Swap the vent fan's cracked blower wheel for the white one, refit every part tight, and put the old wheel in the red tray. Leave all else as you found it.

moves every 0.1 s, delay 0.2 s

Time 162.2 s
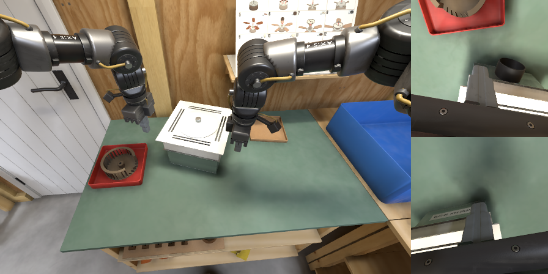C547 R532621345500600501474501403000e585530324 L452621365500600500526500597000e415531320 E500547

hold
hold
R513494496500500500540 L498489496
R527487492500500500540e527487491 L496479490500500500540
R541481489500501500540e539481485 L491474476500500500540
R547479486500500500540e545481481 L486476462500500500540e468479481
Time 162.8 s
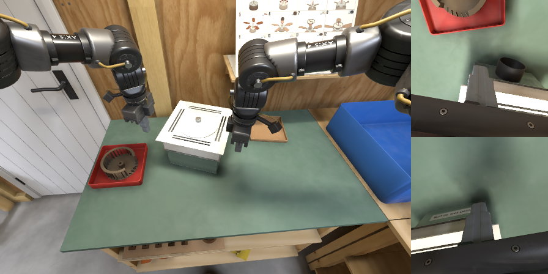C547 R533621344500600501474501403000e587530323 L452620365500600500526500597000e415530319 E500547

R549478486500500500540e548484477 L481478455500500500540e464475476
R549478486500500500531e545479473 L479481453500500500528e465475473
R550480486e542478470 L478486452499500500500e465481473
R549485487e540484470 L480491453
R539498489e532497479 L484502463
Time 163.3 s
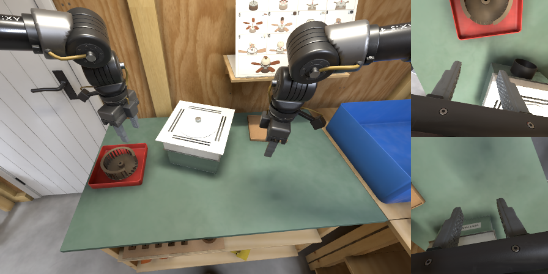C547 R558610338500600501474501404060e613518311 L444608345500600501526499597060e397518307 E500547

R527510493 L490512476
R513511498 L495512489
hold
L499501500
hold
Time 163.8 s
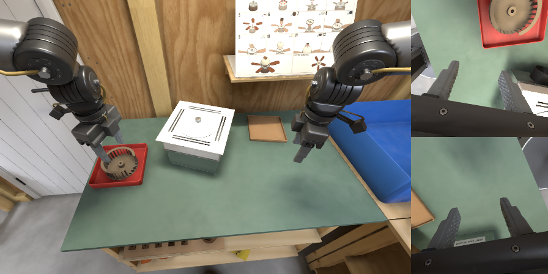C547 R573610334500600501474501404060e622519305 L438610332500600500526500597060e389519302 E500547

hold
hold
hold
hold
hold
